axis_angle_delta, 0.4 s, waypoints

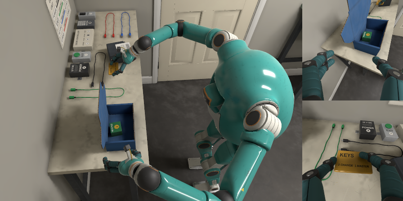R 620 -313 96, 75 1 -67, 9 -99 9, 68, tips 0 -47 146, 12 23 144, -12 52 146. L 592 270 172, 43 -64 -64, -90 -40 -20, 94, tips 0 58 146, 12 -53 147, -12 -53 147. Base. Camera 520 691 1047, -7 -62 -78, -100 10 1

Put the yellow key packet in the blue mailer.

right position: -2.0 8.3 3.0; rotation: 0.02 -0.04 1.00 1.6; gripper: 5.3; thumb: 0.0 2.1 -0.3; index: 0.0 0.0 0.0; middle: 0.0 -3.1 -0.3
left position: 6.0 -4.5 2.0; rotation: 0.26 -0.55 -0.79 8.5; gripper: 6.7; thumb: 0.0 -1.2 0.0; index: 0.0 1.8 0.0; middle: 0.0 1.8 0.0
base: 0.0 0.0 0.0
